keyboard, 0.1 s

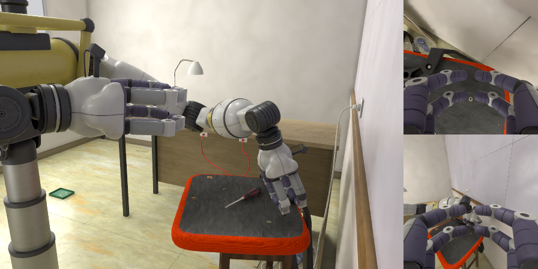R -60 128 693, 77 7 64, 63 4 -77, 18, tips 29 -22 211, 29 22 210, -29 22 210, -29 -22 210. L 313 535 980, 34 94 3, 11 0 -99, 17, tips 29 21 210, 29 -21 210, -29 -21 210, -29 21 210. Camera 1274, 0 28 96, 100 -1 0

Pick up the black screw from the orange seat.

R> x1 L> w5 q4 x1
